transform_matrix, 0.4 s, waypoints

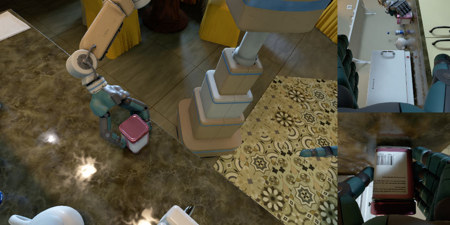R 451 -595 62, 50 49 -71, -70 71 0, 67, tips 0 -48 180, 43 44 184, 14 44 184, -14 44 184, -43 44 184. L 570 34 151, -13 -99 0, -1 0 -100, 156, tips 0 97 180, 43 -94 183, 14 -94 183, -14 -94 183, -43 -94 183. Camera 749 -543 658, -53 12 -84, 10 99 9
right matrix: -0.505 -0.700 0.505 0.451 -0.496 0.714 0.494 -0.595 -0.706 -0.001 -0.708 0.062; gripper: 0.067; thumb: 0.000 -0.048 0.180; index: 0.043 0.044 0.184; middle: 0.014 0.044 0.184; ring: -0.014 0.044 0.184; little: -0.043 0.044 0.184
left matrix: -0.992 -0.007 -0.128 0.570 0.128 0.002 -0.992 0.034 0.007 -1.000 -0.001 0.151; gripper: 0.156; thumb: 0.000 0.097 0.180; index: 0.043 -0.094 0.183; middle: 0.014 -0.094 0.183; ring: -0.014 -0.094 0.183; little: -0.043 -0.094 0.183

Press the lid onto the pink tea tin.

right matrix: -0.506 -0.700 0.504 0.451 -0.498 0.715 0.492 -0.595 -0.704 -0.002 -0.710 0.052; gripper: 0.052; thumb: 0.000 -0.024 0.175; index: 0.043 0.033 0.182; middle: 0.014 0.032 0.182; ring: -0.014 0.032 0.182; little: -0.043 0.032 0.182
left matrix: -0.992 -0.008 -0.128 0.569 0.128 0.001 -0.992 0.034 0.008 -1.000 0.000 0.151; index: 0.043 -0.093 0.183; middle: 0.014 -0.093 0.183; ring: -0.014 -0.093 0.183; little: -0.043 -0.093 0.183
